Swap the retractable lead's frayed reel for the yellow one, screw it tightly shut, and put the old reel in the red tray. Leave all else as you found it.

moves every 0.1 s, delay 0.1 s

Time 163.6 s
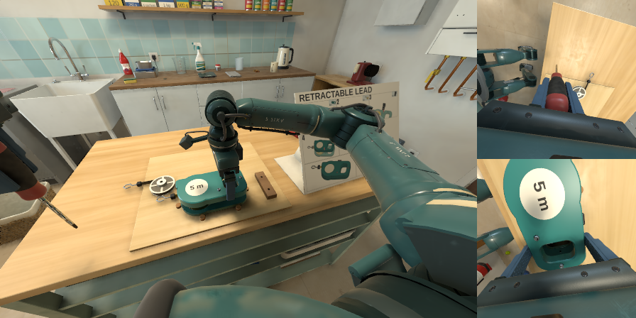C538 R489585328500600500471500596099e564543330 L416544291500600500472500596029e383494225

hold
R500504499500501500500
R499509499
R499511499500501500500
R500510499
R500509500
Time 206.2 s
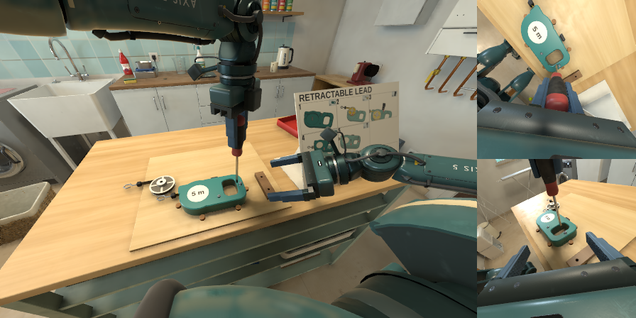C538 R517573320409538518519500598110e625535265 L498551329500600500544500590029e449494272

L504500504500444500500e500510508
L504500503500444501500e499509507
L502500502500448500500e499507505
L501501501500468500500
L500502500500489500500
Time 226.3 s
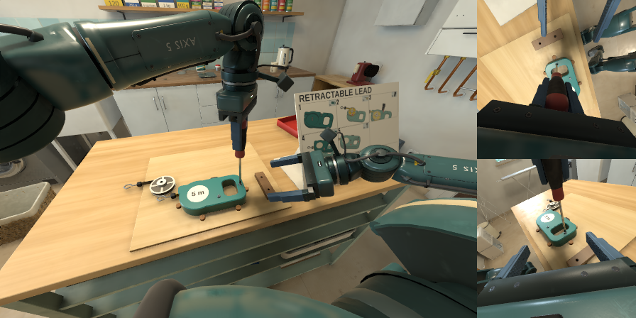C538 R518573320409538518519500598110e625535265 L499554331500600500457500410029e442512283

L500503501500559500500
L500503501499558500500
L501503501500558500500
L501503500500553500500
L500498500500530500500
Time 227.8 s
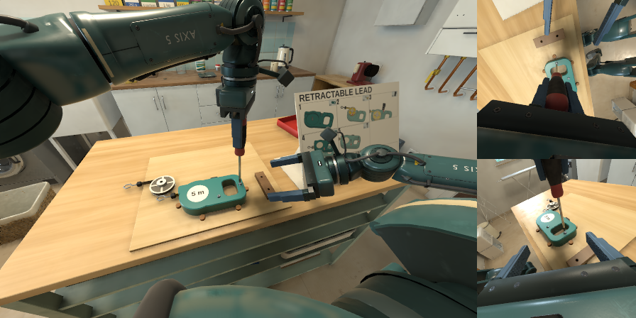C538 R518573320409538518519500598110e625535265 L499552331500600500496500400029e443510282

L501500499500444500500
L501500499500444501500
L501500499500444501500e504490495
L501500500500444500500
L500500499500444500500
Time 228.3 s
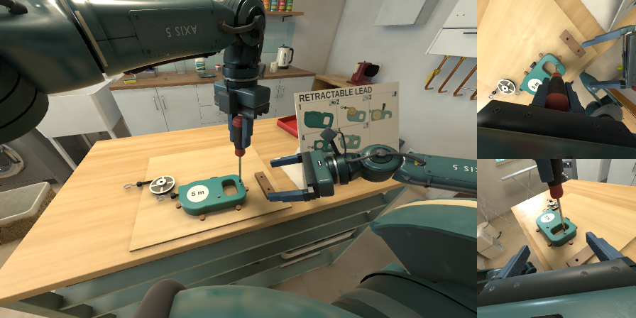C538 R518573320409538518519500598110e625535265 L499552330500600500579500438029e444507280

L500500500500444500500
L501499500500444501500
L502499500500444501500
L501500500501444500500
L500500500500444500500
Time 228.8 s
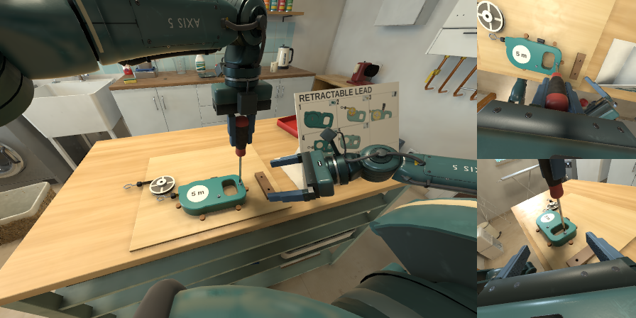C538 R518573320409538518519500598110e625535265 L499552330500600500592500538029e446503278

L500500501500444500500e508491494
L501500501500444501500
L501500501500448501500
L500504501500467500500
L500508500
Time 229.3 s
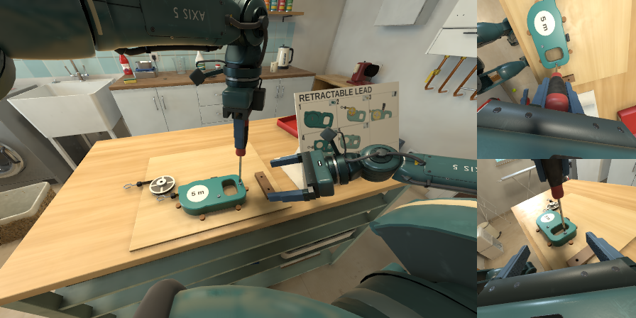C538 R518573320409538518519500598110e625535265 L500553331500600500516500599029e450498275

L500506499
L500504499
hold
hold
L500504500500524500500
L499504499500548500500
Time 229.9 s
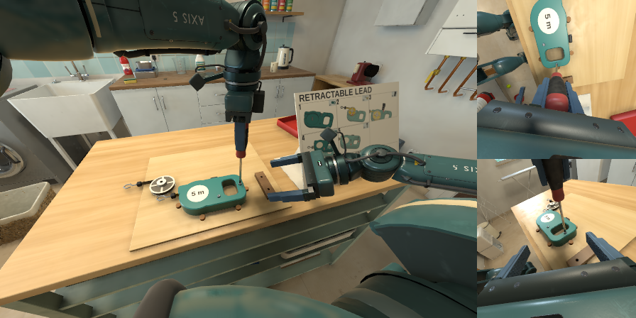C538 R518573320409538518519500598110e625535265 L500554331500600500519500598029e449499276

L499504499499557500500
L499504500499558500500
L499504500499558500500
L499504499500558500500
L499504499500558500500
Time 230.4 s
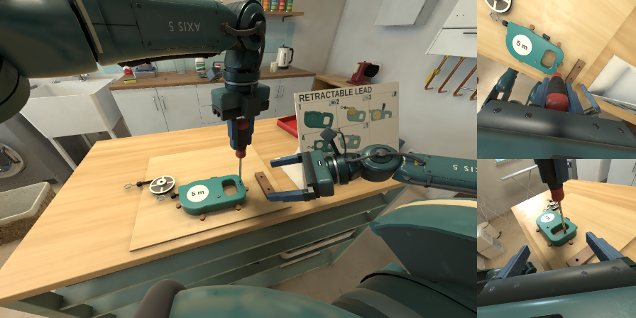C538 R518573320409538518519500598110e625535265 L499554331500600500590500543029e446503278

L498504500499558500500e496507504
L498504501499559500500
L499504501499558500500
L499504501500558500500
L499504501500559500500
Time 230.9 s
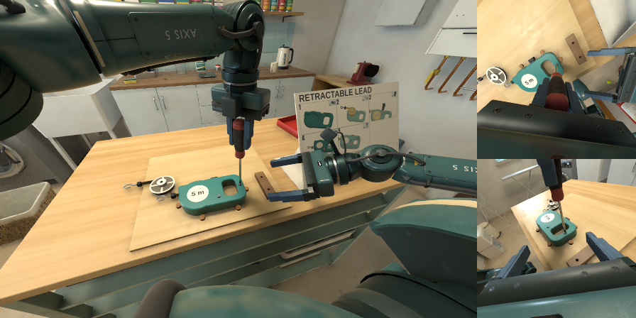C538 R518573320409538518519500598110e625535265 L499554331500600500575500433029e443507281

L499504501500558500500
L499504501500558500500
L499504501500558500500
L500504502499558501500
L500504502499558501500
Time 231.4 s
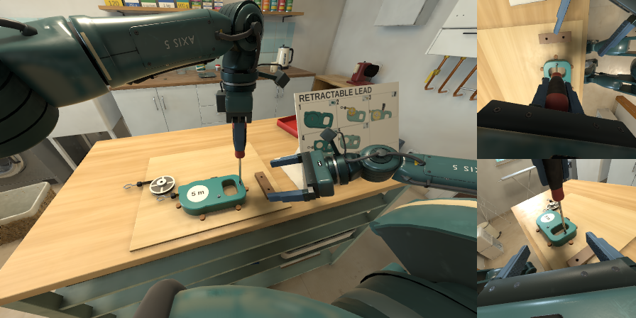C538 R518573320409538518519500598110e625535265 L499554331501600501487501401029e442511283

L500504501500558500500
L500504501500558500500
L500503501500558500500
L501503501500558501500
L501503500500554500500
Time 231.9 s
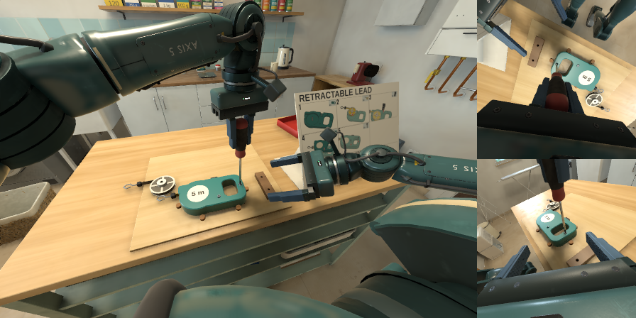C538 R518573320409538518519500598110e625535265 L499554331500600500407500464029e443515284

L500499500500530500500
L499494500500503500500
L499493500500474500500
L499497500500454500500e502492498
L499500500500446500500
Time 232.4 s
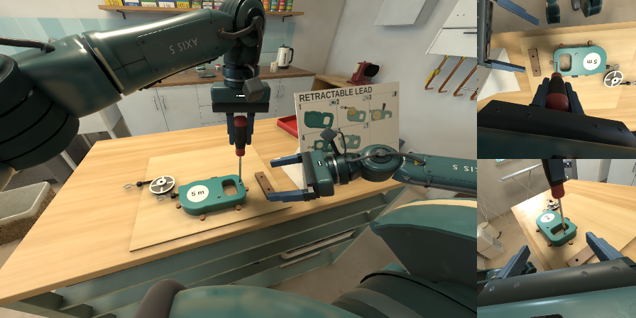C538 R518573320409538518519500598110e625535265 L499553331500600500400500493029e443515284

L499500500500445500500
L499499499500444500500
L499499499500443500500
L499500500500444500500
L500500499500444500500
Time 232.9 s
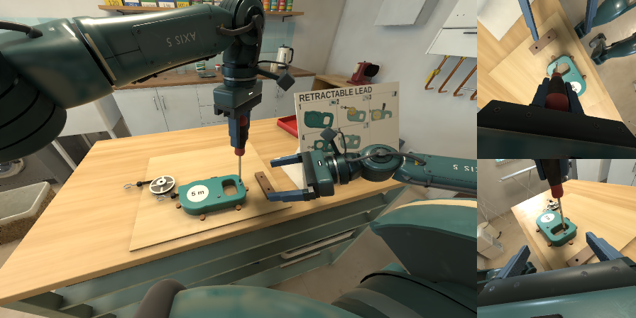C538 R518573320409538518519500598110e625535265 L499552331500600500456500410029e443511283

L500500499500444500500
L501500499500445500500e502491496
L501500499500444500500
L501500499500443501500
L500500499500444500500
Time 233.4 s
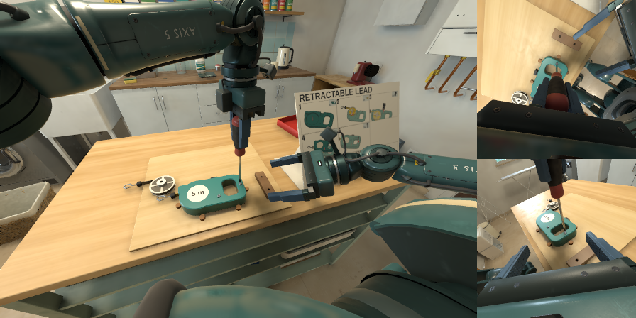C538 R518573320409538518519500598110e625535265 L499553331500600500556500417029e443507281

L501500499500445500500
L501499500500444500500
L501499500500444500500
L501500500500444501500
L501500500500444501500e507490494
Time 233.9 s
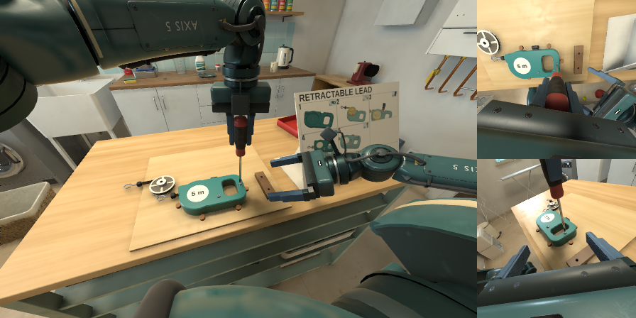C538 R518573320409538518519500598110e625535265 L499552330500600500600500507029e445504279

L501500500500444500500
L501500500500444500500
L500500501500444500500
L500500501500448500500
L500504500500468500500
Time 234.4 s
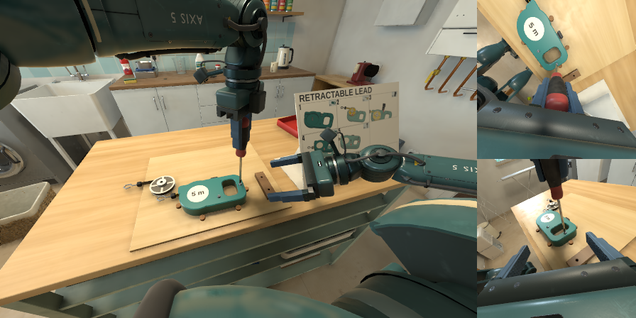C538 R518573320409538518519500598110e625535265 L500553331500600500533500594029e449499276

L500508500500489500500
L500507500
L500504500
hold
hold
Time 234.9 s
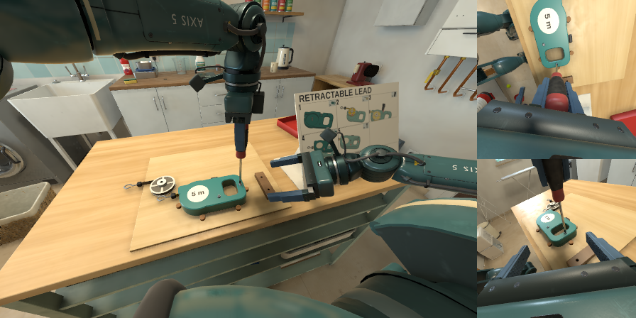C538 R518573320409538518519500598110e625535265 L500554331500600500515500599029e449499276

L500504500500524500500
L500504499500548500500
L499504499499557500500
L499504499499558500500
L499504499500558500500
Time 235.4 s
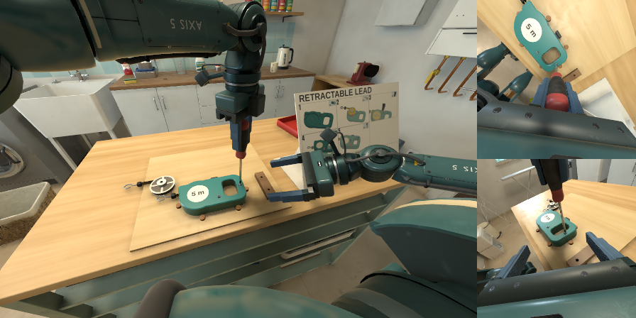C538 R518573320409538518519500598110e625535265 L500554331500600500564500576029e447501277

L499504499500558500500e496507504
L499504500499558500500
L499504500499558500500
L499504501499558500500
L499504501499559500500
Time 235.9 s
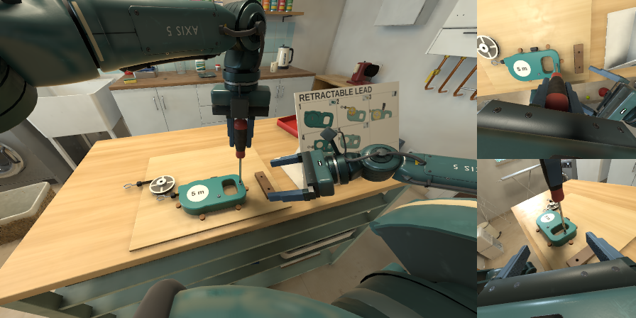C538 R518572320409538518519500598110e625535265 L499554330500600501598500481029e444505280

L499504501499558500500
L499504501500558500500
L499504501500558500500
L499504501499558500500
L499504501499558500500
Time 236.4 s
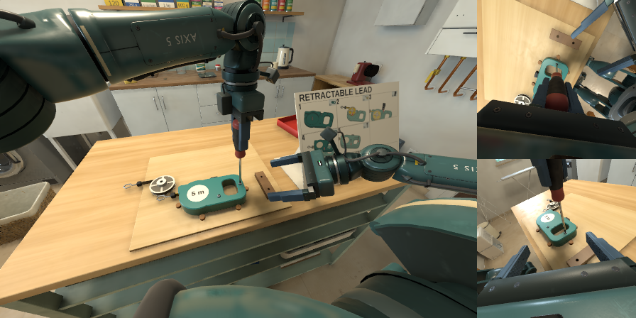C538 R518572320409538518519500598110e625535265 L499554331500600501530501405029e443510282

L500504501499558500500
L500503501500559500500
L500503501500559500500
L500503501500558500500e501504503
L501503501499557500500
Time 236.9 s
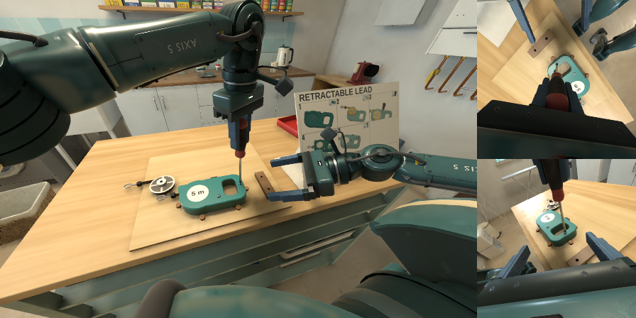C538 R518572320409538518519500598110e625535265 L499554331500600500430500429029e442513284

L501503501500558501500
L501503500500554500500
L500499500500531500500
L500494500500503500500
L499493500500474500500
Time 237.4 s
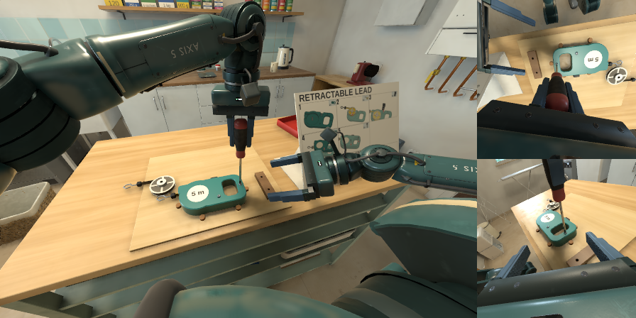C538 R518573320409538518519500598110e625535265 L499554331500600500401500510029e443515284

L499497500500454500500
L499500500500445500500
L499500500500444500500
L499499499500445500500
L499499499500444500500
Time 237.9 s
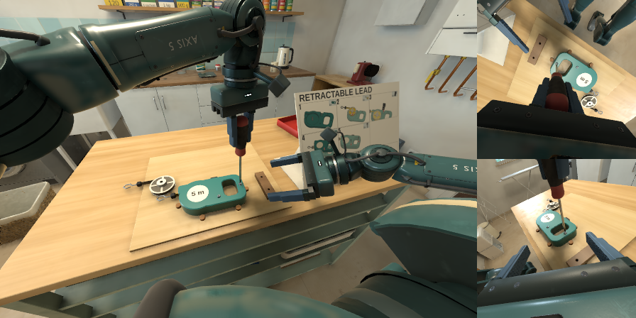C538 R518573320409538518519500598110e625535265 L499553331500600500423500437029e443513283

L499500499500444500500
L500500499500444500500e501491496
L500500499500444500500
L501500499500444500500
L500500499500444500500
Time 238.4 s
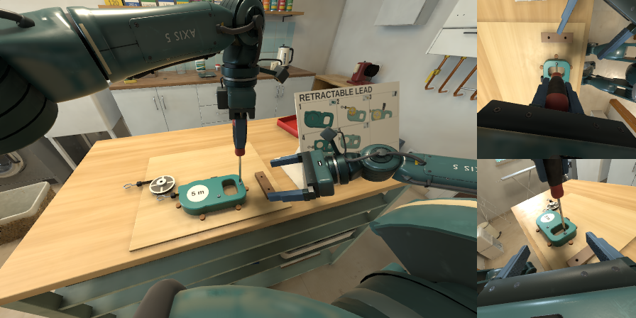C538 R518572320409538518519500598110e625535265 L499552331500600500517500401029e443509282

L501500499500444500500
L501500499500444500500
L501500499500444501500
L501500500500444501500
L501499500500444500500
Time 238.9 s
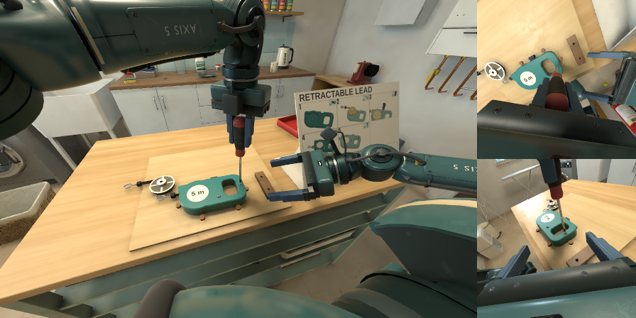C538 R518572320409538518519500598110e625535265 L499553330500600500594500466029e444506280

L501499500500444500500e505490494
L501500500500444500500
L501500500500444500500
L501500501500444500500
L500500501500445501500
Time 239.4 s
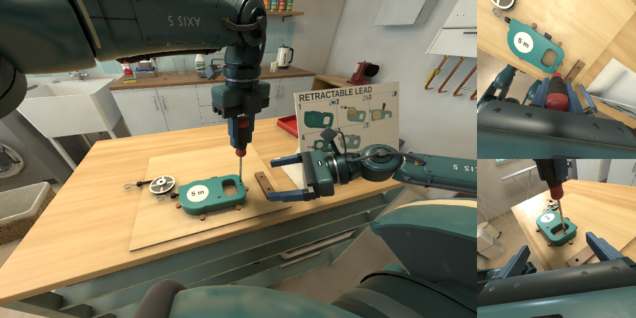C538 R518573320409538518519500598110e625535265 L500553330500600500576500565029e447501277

L500500501500448501500
L500504501500467500500
L500508500500488500500
L500507499
hold
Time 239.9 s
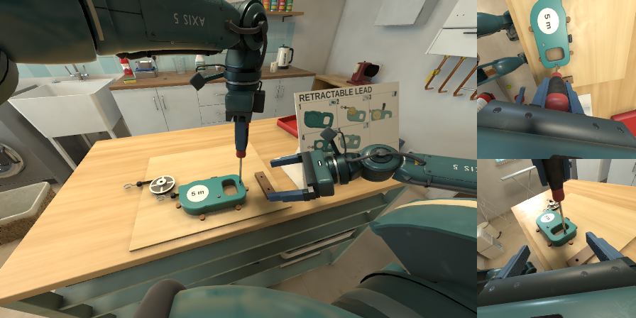C538 R518573320409538518519500598110e625535265 L500554331500600500514500599029e449499276

hold
hold
L499504500499522500500
L499504499499544500500
L499504499500552500500
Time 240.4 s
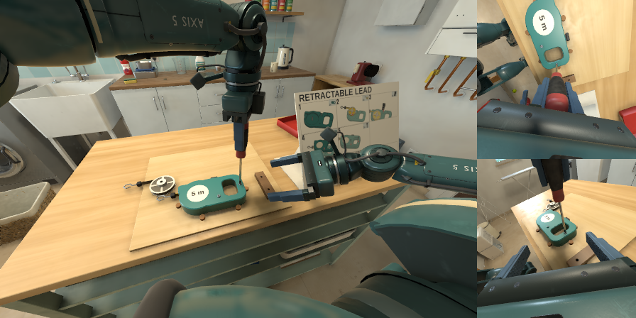C538 R518573320409538518519500598110e625535265 L500554331500600500535500594029e448500276

L499504499500553500500
L499504500499553500500e496507504
L499504500499553500500
L499504499500553500500
L499504500500553500500
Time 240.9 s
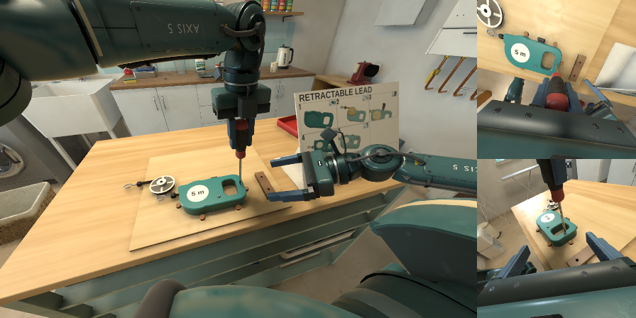C538 R518573320409538518519500598110e625535265 L499554330500600501599500515029e445504279

L499504500499553500500
L499504500499553500500
L499504500500554500500
L499504501499553500500
L499504501499553500500
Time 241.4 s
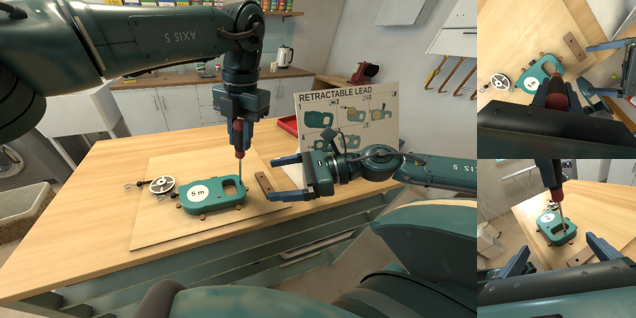C538 R518573320409538518519500598110e625535265 L499554331500600501574500433029e443507281

L499504501499553500500
L499504501500553500500
L500504501500553500500
L500504501500553501500
L500504501500550501500
